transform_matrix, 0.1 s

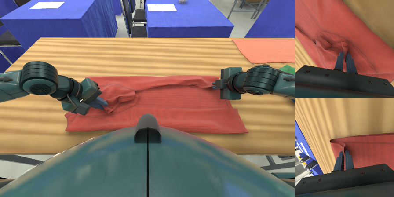R 456 -298 826, 63 -1 -78, -78 -1 -63, 7. L 350 174 832, 24 -34 -91, -46 79 -42, 10. Base. Head 0 54. Camera 102 0 1215, 59 0 -81, 0 -100 0
right matrix: -0.001 -0.778 0.629 0.456 -1.000 -0.009 -0.013 -0.298 0.015 -0.629 -0.777 0.826; gripper: 0.007
left matrix: -0.856 -0.456 0.242 0.350 -0.515 0.786 -0.342 0.174 -0.035 -0.418 -0.908 0.832; gripper: 0.010
base: 0.000 0.000 0.000
head: 0.000 0.943

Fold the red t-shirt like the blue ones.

right matrix: -0.001 -0.776 0.630 0.455 -1.000 -0.009 -0.012 -0.298 0.015 -0.630 -0.776 0.825; gripper: 0.017
left matrix: -0.855 -0.459 0.241 0.349 -0.518 0.784 -0.342 0.173 -0.032 -0.417 -0.908 0.832; gripper: 0.018
head: 0.002 0.942
